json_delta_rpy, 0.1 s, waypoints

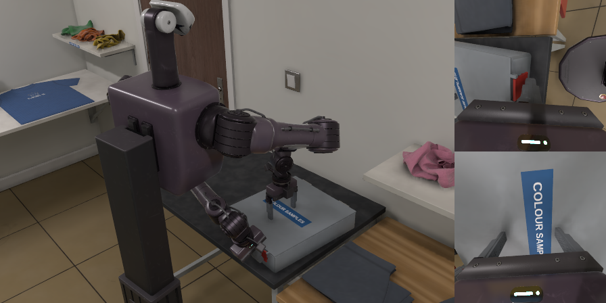R 447 -74 89, 0 0 -100, 98 -20 0, 100. L 229 -145 45, 44 -9 -89, -88 18 -45, 0. Base. Camera -712 -973 1137, 62 62 -48, 68 -73 -6

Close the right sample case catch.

{"right": {"position": {"x": 1.5, "y": -1.5, "z": -4.0}, "rotation": {"roll": 0.0, "pitch": 0.1, "yaw": 0.0}}, "left": {"position": {"x": -6.4, "y": 0.1, "z": 0.0}, "rotation": {"roll": -0.2, "pitch": 0.2, "yaw": 0.1}, "grip": 0.02}, "base": {"forward": 0.3, "left": 0.2, "turn_left": 0.0}}
